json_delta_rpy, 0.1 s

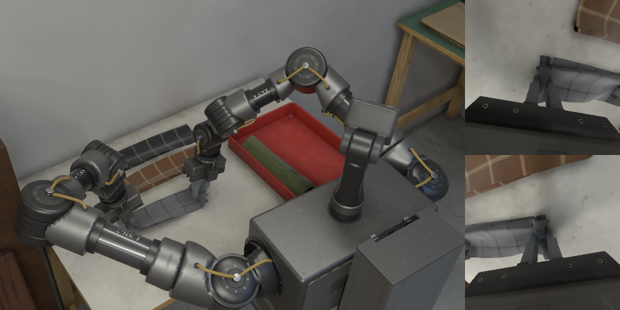R 505 79 16, -1 19 -98, 5 -98 -19, 18. L 494 301 16, 1 -19 -98, 5 -98 19, 13. Base. Camera -452 617 1212, 60 -40 -69, -53 -85 3

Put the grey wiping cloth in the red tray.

{"right": {"grip": 0.15}, "left": {"grip": 0.10}}
